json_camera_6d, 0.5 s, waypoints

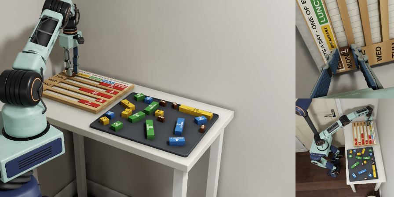R -355 -136 1978, -2 89 45, -51 38 -77, 35. Base. Camera 845, 1 -89 -46
{"arm": {"position": [-0.355, -0.136, 1.978], "rotation": [0.859, 0.251, -0.447, -0.512, 0.380, -0.771], "gripper": 0.035}, "base": [0.000, 0.000, 0.000]}

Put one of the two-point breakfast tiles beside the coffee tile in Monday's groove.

{"arm": {"position": [-0.332, -0.134, 1.924], "rotation": [0.834, 0.268, -0.481, -0.551, 0.370, -0.748], "gripper": 0.035}, "base": [0.000, 0.000, 0.000]}
